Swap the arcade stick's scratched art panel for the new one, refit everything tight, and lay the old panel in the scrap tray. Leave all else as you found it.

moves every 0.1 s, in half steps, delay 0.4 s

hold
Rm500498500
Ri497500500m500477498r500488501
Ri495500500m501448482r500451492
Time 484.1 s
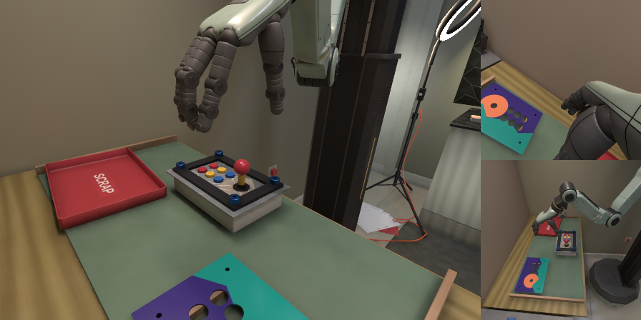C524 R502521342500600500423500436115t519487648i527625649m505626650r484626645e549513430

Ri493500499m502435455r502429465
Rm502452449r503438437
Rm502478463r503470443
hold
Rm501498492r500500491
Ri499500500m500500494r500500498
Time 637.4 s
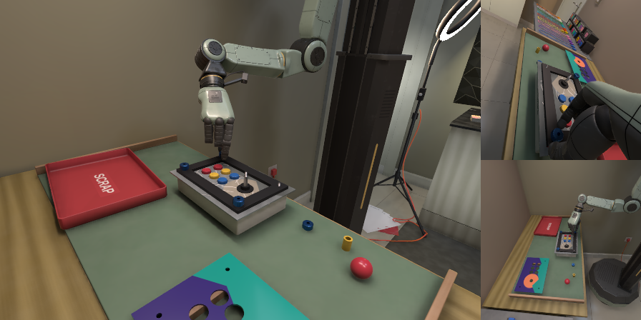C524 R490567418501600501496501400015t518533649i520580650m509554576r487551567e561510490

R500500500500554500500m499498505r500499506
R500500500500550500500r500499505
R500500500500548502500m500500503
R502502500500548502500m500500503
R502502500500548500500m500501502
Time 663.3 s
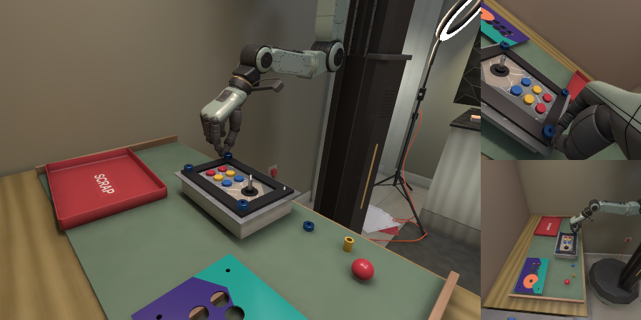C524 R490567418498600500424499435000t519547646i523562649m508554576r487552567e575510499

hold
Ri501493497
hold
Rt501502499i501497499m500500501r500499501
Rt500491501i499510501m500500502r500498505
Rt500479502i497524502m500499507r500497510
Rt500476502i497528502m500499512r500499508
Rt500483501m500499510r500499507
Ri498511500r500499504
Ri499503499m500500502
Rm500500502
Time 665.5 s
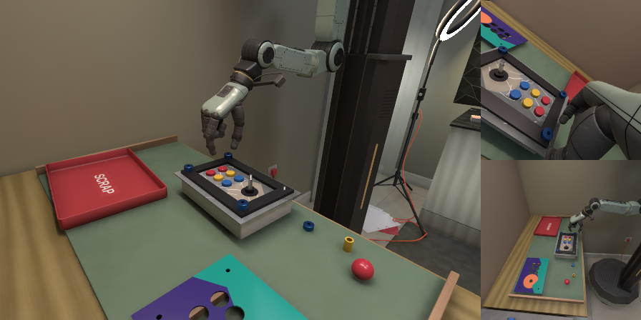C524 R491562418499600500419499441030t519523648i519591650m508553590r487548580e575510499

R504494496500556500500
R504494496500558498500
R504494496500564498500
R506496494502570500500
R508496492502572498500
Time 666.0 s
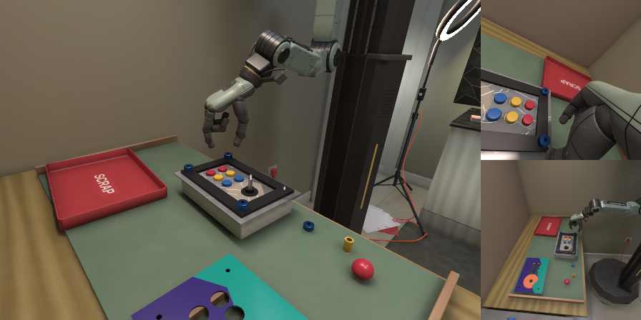C524 R492560417499600500401499486030t519523648i519591650m508553590r487548580e571510496

R506496492500566498500
R506498494502554498500
R504500498502534498500
R502500500500516498500
R500502502500512498500
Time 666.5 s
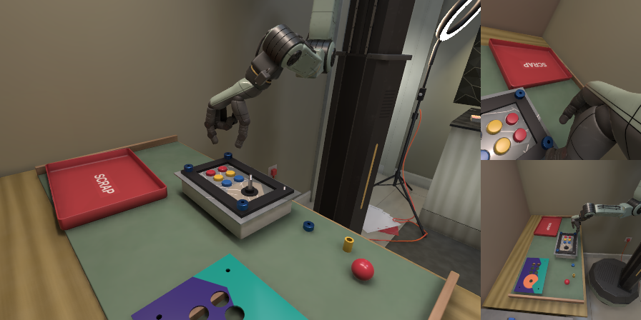C524 R493558415499600499413500549030t519523648i519591650m508553590r487548580e562509481

R500504500500514500500
R500504498500518500500
R500506498500520498500
R500504500500512498500
R500500502502504500500
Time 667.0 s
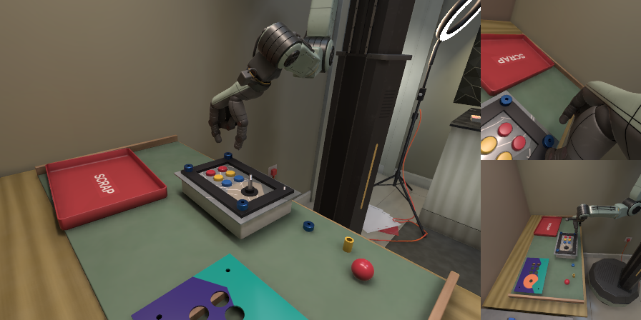C524 R494559415499600499426500567030t519523648i519591650m508553590r487548580e559508475

hold
hold
hold
R496500498 B499500500
R492500496 B497500500
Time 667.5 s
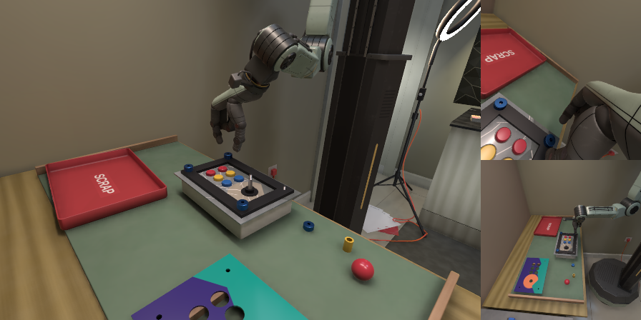C524 R494559415500600500433500574030t519523648i519591650m508553590r487548580e557507472

R488500496 B494500500
R486500497 B491500500
R482498497 B489500500
R478498495 B488500500
R476500493 B487500500
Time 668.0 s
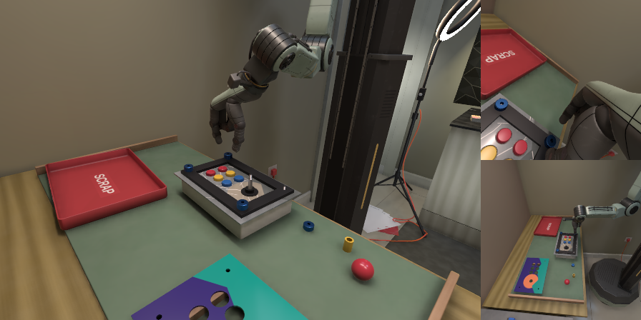C524 R493560415500600500433500574030t519523648i519591650m508553590r487548580e558507471

R474500493 B486500500
R472500493 B486500500
R472498493 B485500500
R472500493 B485500500
R474500491 B486500500
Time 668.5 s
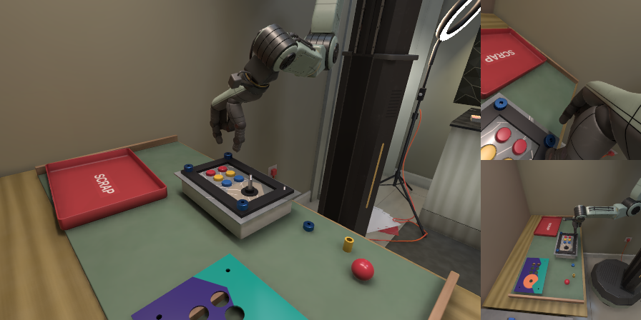C524 R494560415500600500433500574030t519523648i519591650m508553590r487548580e561505470

R476500493 B488500500
R478500495 B489500500
R482500495 B490500500
R486498497 B492500500
R490500498 B495500500
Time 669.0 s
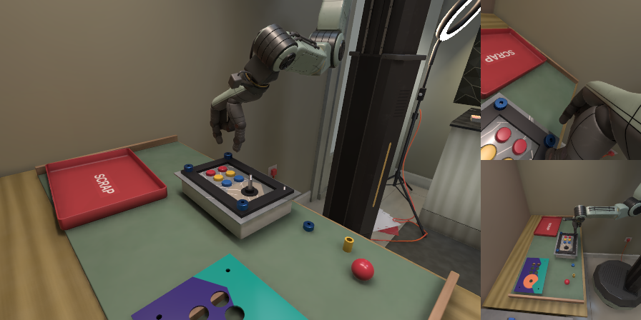C524 R494559415500600500433500574030t519523648i519591650m508553590r487548580e564503467

R494500498 B497500500
hold
hold
hold
hold
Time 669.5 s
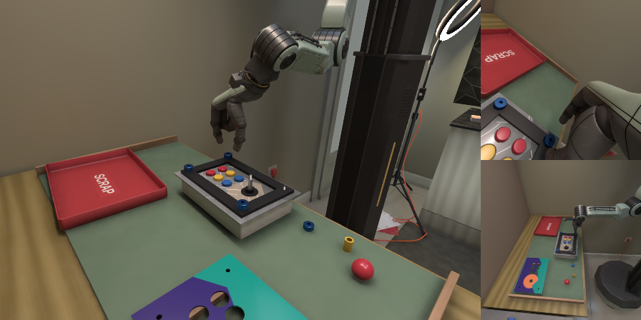C524 R494559415500600500433500574030t519523648i519591650m508553590r487548580e566502467

R502510500500524500500i500501500
R500522500500546500500t500504500i500497500
R498526500500548500500
R500526500500540500500
R502520500500526500500t500503500i500497500
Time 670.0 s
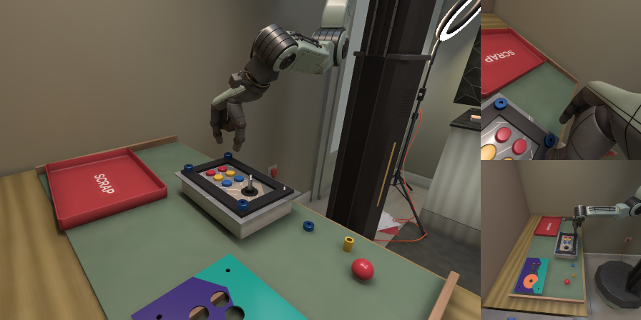C524 R494561415500600500442500582030t519523648i519592650m508553590r487548580e565501465

R502512502500512498500t500503500
Ri500497500
R498500500500500500500t500503500
Rt500503500i500497500
hold
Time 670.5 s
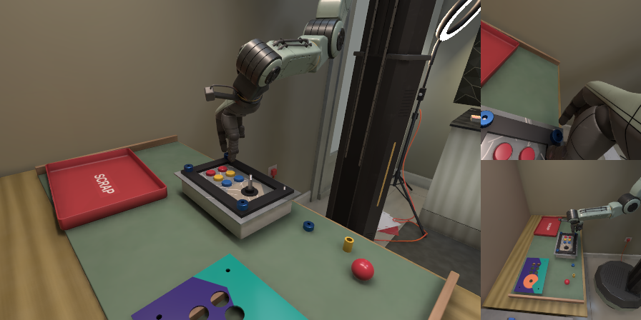C524 R494566415500600500466500594023t519529648i520587650m508553590r487548580e558496457

Rt500503500i500497500
Rt500503500i500497500
Rt500503500
Rt500503500i500497500
Rt500503500
Rt500503500i501497500
